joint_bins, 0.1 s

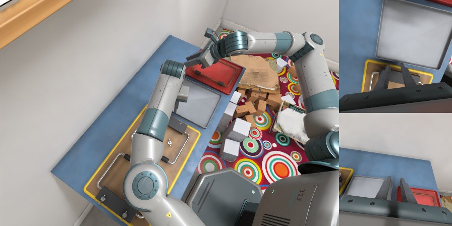R joints 88 69 -75 118 -115 72 49, 668 -389 128, 67 3 -74, 4 -100 0, 34. L joints 97 -8 -89 66 -84 93 8, 614 -161 57, 0 0 -100, -91 -41 0, 36. Torso joints 530. Camera 442 141 735, 22 -38 -90, -84 -55 3

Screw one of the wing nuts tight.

128 128 128 128 128 128 128 69 128 134 128 139 128 128 137 72 128
